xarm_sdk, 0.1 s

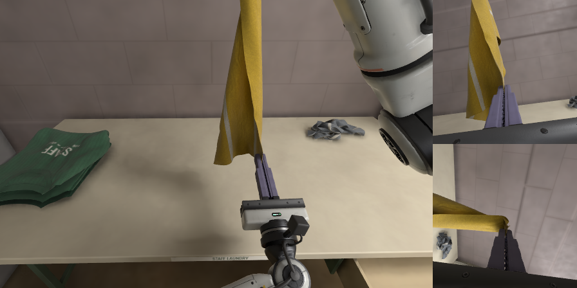R 621 -76 1402, 97 -16 -20, 21 0 98, 3. L 579 -111 1012, 96 5 27, 6 -100 0, 2. Base. Head 0 34. Camera 158 0 1344, 83 0 -56, 0 -100 0
right.set_servo_cartesian([621.3, -75.6, 1402.3, 101.8, 2.0, 81.1])
right.set_gripper_position(19)
left.set_servo_cartesian([578.8, -111.2, 1012.4, -0.6, -74.2, -176.3])
left.set_gripper_position(14)
base.move(0.0, 0.0, 0.0)
head.move(0.0, 33.9)

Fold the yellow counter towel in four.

right.set_servo_cartesian([621.7, -76.7, 1402.5, 102.0, 1.7, 81.6])
right.set_gripper_position(29)
left.set_servo_cartesian([579.1, -109.2, 1014.4, -1.5, -74.2, -175.4])
left.set_gripper_position(26)
base.move(0.1, 0.0, 0.0)
